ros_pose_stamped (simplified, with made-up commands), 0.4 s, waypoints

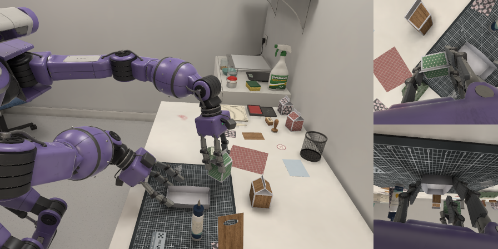R 689 -71 40, 74 1 -67, 9 99 12, 72. L 847 16 108, 24 -19 -95, -60 -80 0, 57. Camera 763 -694 638, -4 87 -49, 100 6 3
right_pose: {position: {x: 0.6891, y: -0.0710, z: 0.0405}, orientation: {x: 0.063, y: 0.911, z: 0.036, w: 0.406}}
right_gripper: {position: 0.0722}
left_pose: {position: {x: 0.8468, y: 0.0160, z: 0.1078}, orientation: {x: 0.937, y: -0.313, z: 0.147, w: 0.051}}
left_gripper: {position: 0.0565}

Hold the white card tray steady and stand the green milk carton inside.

right_pose: {position: {x: 0.6892, y: -0.0710, z: 0.0404}, orientation: {x: 0.064, y: 0.911, z: 0.036, w: 0.406}}
right_gripper: {position: 0.0709}
left_pose: {position: {x: 0.7976, y: -0.0429, z: 0.1091}, orientation: {x: 0.985, y: -0.085, z: 0.152, w: 0.013}}
left_gripper: {position: 0.0542}
